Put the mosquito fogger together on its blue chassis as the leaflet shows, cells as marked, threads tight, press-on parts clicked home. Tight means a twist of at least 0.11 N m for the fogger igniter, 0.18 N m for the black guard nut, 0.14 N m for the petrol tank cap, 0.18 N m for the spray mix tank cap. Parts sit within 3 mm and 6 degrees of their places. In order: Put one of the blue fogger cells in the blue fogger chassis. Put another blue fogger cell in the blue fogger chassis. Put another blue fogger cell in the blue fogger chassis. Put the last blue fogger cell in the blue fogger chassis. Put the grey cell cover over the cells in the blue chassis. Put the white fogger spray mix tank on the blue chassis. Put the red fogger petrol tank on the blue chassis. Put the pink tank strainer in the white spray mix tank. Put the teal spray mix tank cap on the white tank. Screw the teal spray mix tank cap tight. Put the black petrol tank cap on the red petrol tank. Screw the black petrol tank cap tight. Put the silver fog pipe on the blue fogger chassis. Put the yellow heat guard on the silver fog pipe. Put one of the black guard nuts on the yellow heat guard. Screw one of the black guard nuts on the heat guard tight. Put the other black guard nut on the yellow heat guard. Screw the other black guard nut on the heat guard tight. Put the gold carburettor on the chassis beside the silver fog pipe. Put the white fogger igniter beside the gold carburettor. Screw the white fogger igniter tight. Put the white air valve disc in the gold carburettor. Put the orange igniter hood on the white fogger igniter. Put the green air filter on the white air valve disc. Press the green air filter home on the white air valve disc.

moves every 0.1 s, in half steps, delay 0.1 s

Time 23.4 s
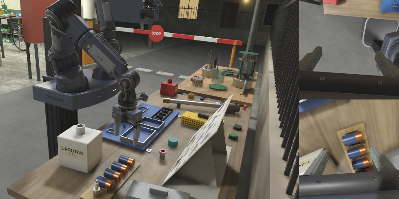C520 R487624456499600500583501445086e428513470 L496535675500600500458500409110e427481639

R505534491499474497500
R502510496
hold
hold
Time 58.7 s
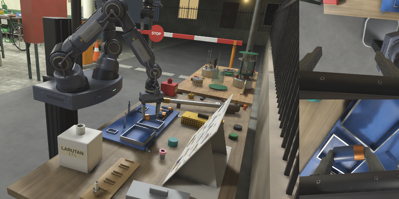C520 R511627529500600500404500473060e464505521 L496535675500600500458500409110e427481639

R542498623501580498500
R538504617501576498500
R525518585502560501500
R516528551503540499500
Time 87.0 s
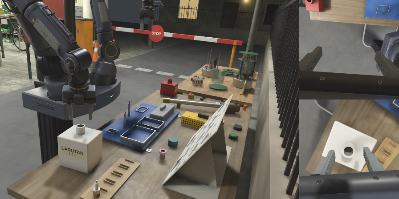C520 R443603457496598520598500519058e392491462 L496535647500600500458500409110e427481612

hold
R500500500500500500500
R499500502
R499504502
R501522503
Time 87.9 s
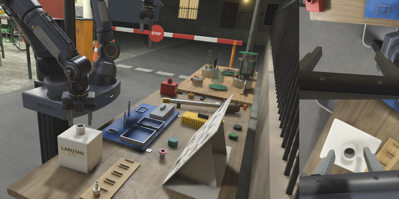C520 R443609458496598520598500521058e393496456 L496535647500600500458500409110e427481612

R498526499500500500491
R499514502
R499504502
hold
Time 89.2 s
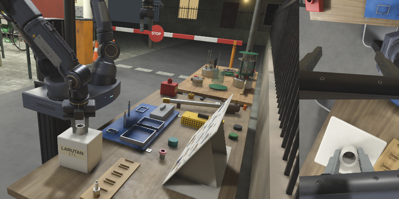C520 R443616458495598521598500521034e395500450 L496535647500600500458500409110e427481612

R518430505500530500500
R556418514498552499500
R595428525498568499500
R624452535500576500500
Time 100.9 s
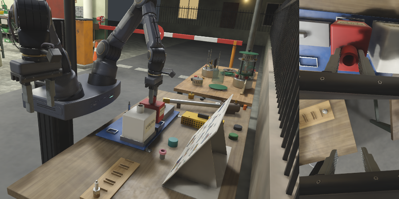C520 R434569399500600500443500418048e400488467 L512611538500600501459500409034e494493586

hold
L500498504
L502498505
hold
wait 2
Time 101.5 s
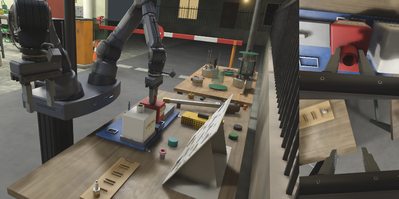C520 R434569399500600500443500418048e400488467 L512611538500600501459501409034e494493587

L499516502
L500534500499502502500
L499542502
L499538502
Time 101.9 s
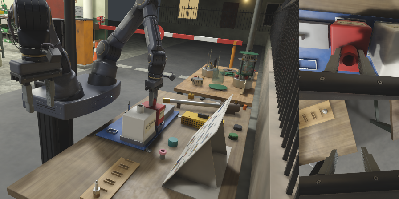C520 R434569399500600500443500418048e400488467 L512615538499600500459500409034e496495585

L498530504
L499520502
L499510502
hold
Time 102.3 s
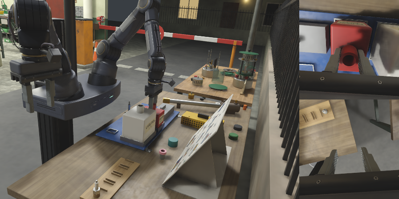C520 R434569399500600500443500418048e400488467 L512621538499600500459500409034e499499581

hold
L498502504500500500514
hold
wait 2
L499498502
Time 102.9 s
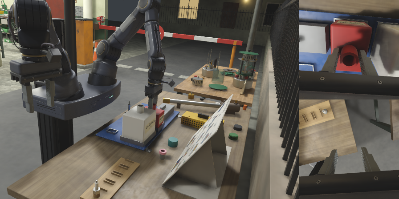C520 R434569399500600500443500418048e400488467 L512622538499600501459500409047e499499580

hold
hold
hold
L499470502
L502440496498498499507
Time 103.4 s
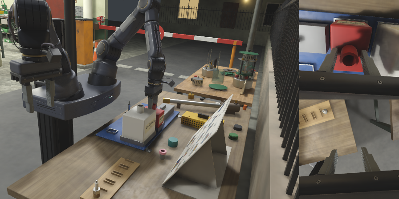C520 R434569399500600500443500418048e400488467 L512622538499600501459500409048e499499580

L506424467498492499500
L512430434500484500500
L519450404502480501500
L523474388500480500500
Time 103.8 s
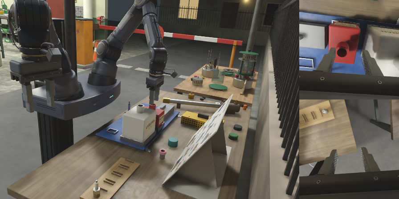C520 R434569400500600500443500418048e400488467 L514608531500600500464500407055e494494583

L526488378500480500500
L524496381500480500500
L525504380498478499500
L525516384499480497500
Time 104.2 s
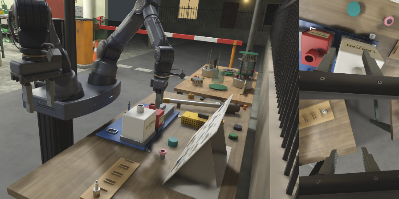C520 R434569399500600500443500418048e400488467 L519604505499600501479501402055e496502566

L524534386498480499500
L522554398498480499500
L517578421498480499500
L513594441499480497500
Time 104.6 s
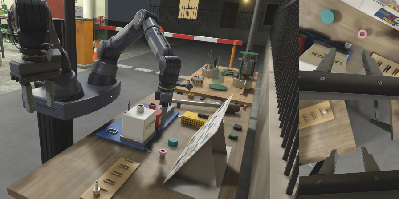C520 R434569399500600500443500418048e400488467 L523610484499600501492501400055e496519546

L510584469499484497500
L504564488498488499500
L502534501
hold
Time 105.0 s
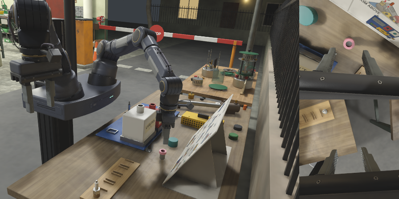C520 R434569399500600500443500418048e400488467 L525628472499600501506501400055e496535536

hold
L501498503
L501504503
L498530504e507522499
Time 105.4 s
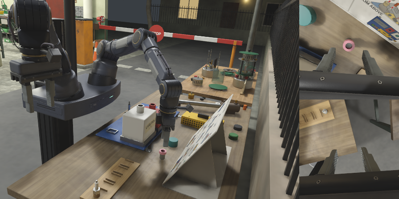C520 R434569399500600500443500418048e400488467 L526630472499600500506500400055e497536536

L495556504499500497500
L495560504
L496542503498500499491
L499522502
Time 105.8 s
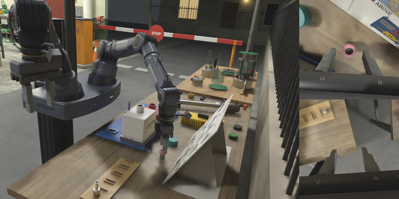C520 R434569399500600500443500418048e400488467 L525638473500600500506500400055e498541535

hold
L499498502500500500500
L499496502500500500491
hold
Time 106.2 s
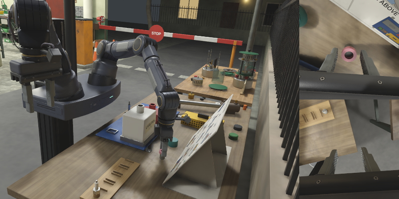C520 R434569399500600500443500418048e400488467 L525642473500600500506500400046e498543534

L498498504500500500491
hold
L499498502500500500491
hold
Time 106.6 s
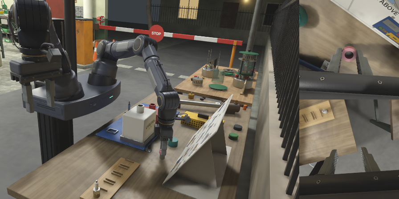C520 R434569399500600500443500418048e400488467 L525642473500600500506500400029e498543534

hold
hold
L500466504
L500432504
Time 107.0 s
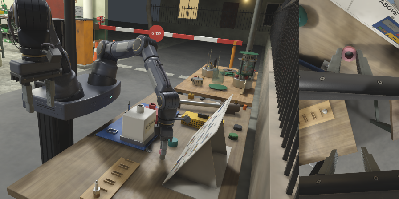C520 R434569399500600500443500418048e400488467 L525642473500600500506500400028e498543534

L497398505500498500500
R498498504 L493380510
L487368516500498500500
L482368522
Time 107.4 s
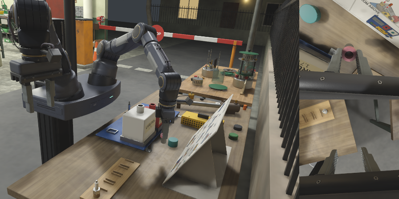C520 R434569399500600500443500418048e400488467 L524620474500600500507500400028e496530538

L472376535500498500500
L461388549
L445414571502498501500e476412571
L431446588502498501500
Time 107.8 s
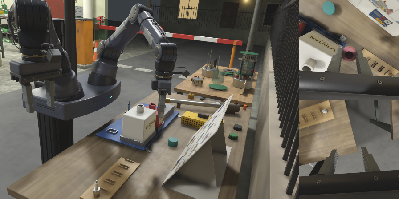C520 R434569399500600500443500418048e400488467 L518595482501600499508499400028e491510549

L423474600
L422492597502498501500
L436502579
L458506555
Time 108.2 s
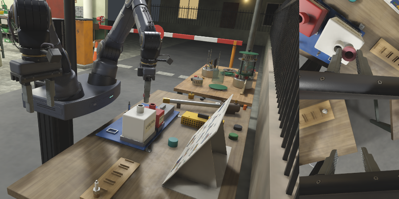C520 R434569400500600500443500418048e400488467 L502590501501600500510500400028e484494566

L478506529
L493502510
hold
hold
L496520503497500501500
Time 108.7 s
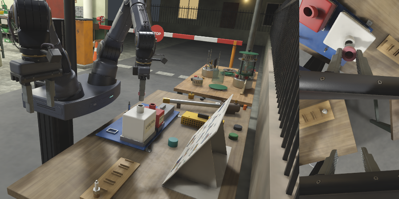C520 R434569399500600500443500418048e400488467 L498591506500600501510501400028e482491570

L496540503
L496548503499498502500
L499544502
L498538504
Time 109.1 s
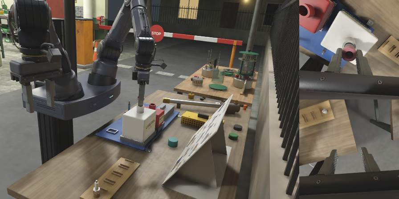C520 R434569399500600500443500418048e400488467 L498598506500600500510500401028e483493568

L498528504
L498514504
hold
hold
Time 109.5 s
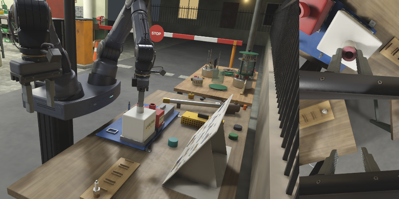C520 R434569399500600500443500418048e400488467 L498604506499600500511500401028e484495565

L501502503500500500517
hold
hold
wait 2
L499498502
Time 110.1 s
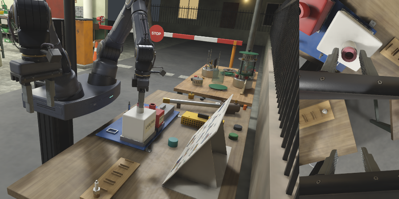C520 R434569399500600500443500418048e400488467 L498604506499600500511500401045e485495564

hold
hold
hold
L517476502500496500525
L539458498500492500500
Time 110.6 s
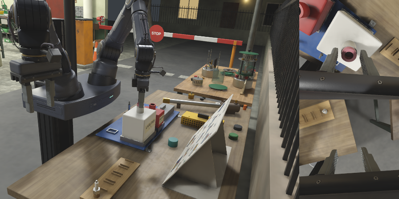C520 R434569399500600500443500418048e400488467 L498604506499600500511500401045e484495564

L580466494500484500500
L613488491500476500500
L629514491500474500500
L623536490500474500500
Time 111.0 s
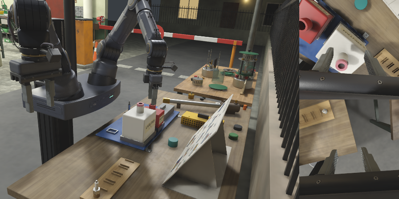C520 R434569400500600500443500418048e400488467 L514598504499600500522500402070e489497565

L597570492498474499500e556570466
L573604495499472497500e552578462
L544624498499472497500
L525624500499474497500
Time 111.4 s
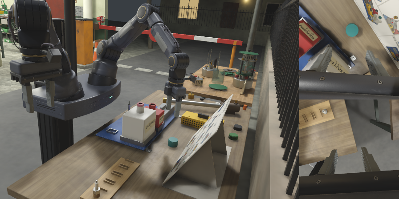C520 R434569399500600500443500418048e400488467 L535612502499600500541500409070e500511558

L511604501498480499500
L502576501500486500500
L499540502500492500500
hold
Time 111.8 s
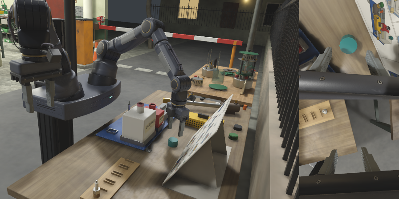C520 R434569399500600500443500418048e400488467 L539635502499600500554501416070e505525551

hold
hold
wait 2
L497498501
hold
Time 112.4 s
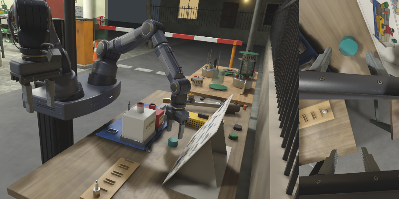C520 R434569399500600500443500418048e400488467 L539636502499600500555500417070e505526550

hold
hold
L498532504
L497564505499500497500
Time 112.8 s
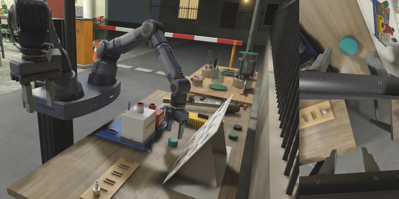C520 R434569399500600500443500418048e400488467 L539637501500600500555500417070e505526550

L497564505
L498542504500500500491
L499522502
hold
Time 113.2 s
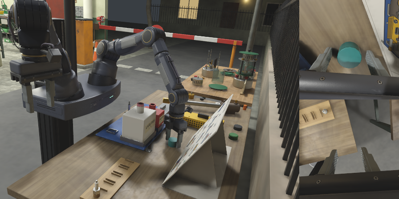C520 R434569399500600500443500418048e400488467 L539648502500600500555500417070e507533547

L499500502498500499491
L499498502498500499491
L499498502500500500491
L499498502500500500491
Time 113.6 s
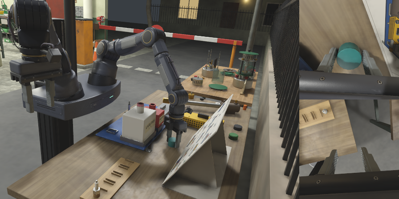C520 R434569399500600500443500418048e400488467 L539649502500600500555500417052e507534547

L499498502500500500491
hold
hold
L498498504500500500491
hold
L499498502
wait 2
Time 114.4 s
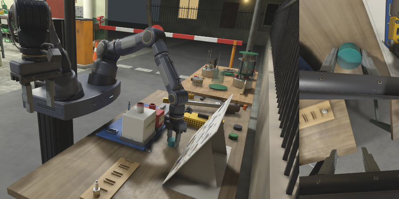C520 R434569399500600500443500418048e400488467 L539649502500600500555500417045e507534547

L499468502500498500500
L498432504500494500500
L496398503500490500500
L492382503500488500500
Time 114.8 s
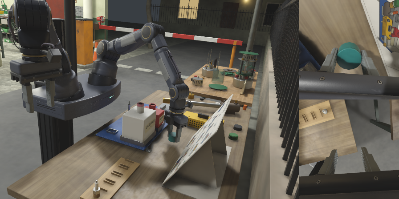C520 R434569399500600500443500418048e400488467 L538640502500600500558500418045e506529548

L485374503500488500500e471422534
L477374506500486500500
L461376506500486500500
L443386509500486500500
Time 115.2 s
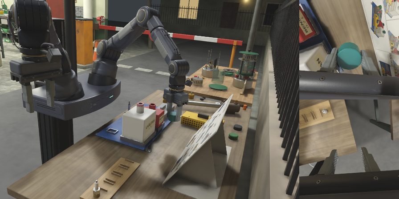C520 R434569399500600500443500418048e400488467 L535613502501600500566499424045e499512555

L418412509502486501500
L394440512502486501500
L380472514500486500500
L380490514500486500500
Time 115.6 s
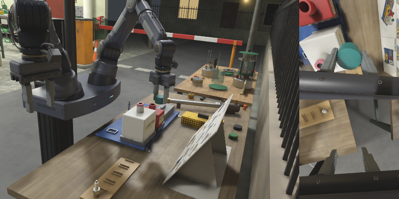C520 R434569399500600500443500418048e400488467 L516597504501600500573500432045e486497562

L406502512499490502500
L435506509499492502500
L468504506
L489502503
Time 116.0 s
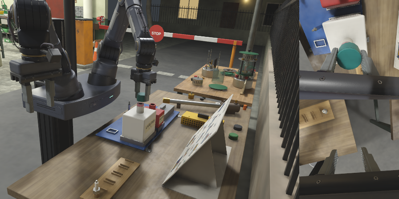C520 R434569399500600500443500418048e400488467 L499597506500600500577499437045e476491564

hold
hold
L499506502
L499514502
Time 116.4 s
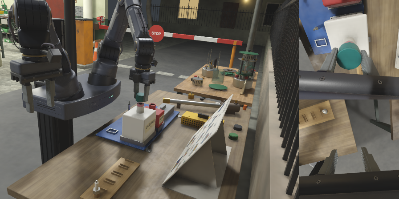C520 R434569399500600500443500418048e400488467 L498597506500600500578500437045e475490564

L501518503
L500516504499500502500
L500514504492500507500
L500512504485500510500
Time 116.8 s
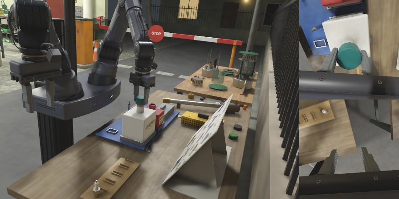C520 R434569399500600500443500418048e400488467 L498601506499600499578500437045e476492562

L502508505488500510500
L500504504493500505500
L497504501
hold
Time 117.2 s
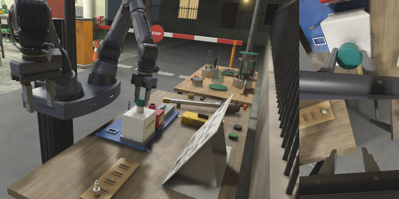C520 R434569399500600500443500418048e400488467 L498603506494599492578500437045e481492566

L496502500
L498502499
L498502499506502497500
L499502502511500492500
